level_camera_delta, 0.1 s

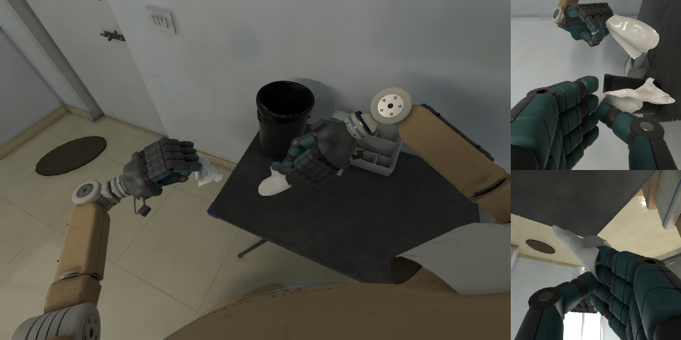R 93 486 359, -69 72 -6, 8 0 -100, 0, tips 0 -10 179, 43 8 184, 14 8 184, -14 8 184, -43 8 184. L -187 496 396, 91 -12 41, 12 99 2, 0, tips 0 11 179, 43 -7 184, 14 -7 184, -14 -6 183, -43 -6 183. Camera 1488, 0 81 59, 100 0 0

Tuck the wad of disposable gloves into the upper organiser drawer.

R512503505500500499500t500525487i500487494m500487494r500487494l500487494 L500500500t500475486i500511494m500511494r500511494l500511494
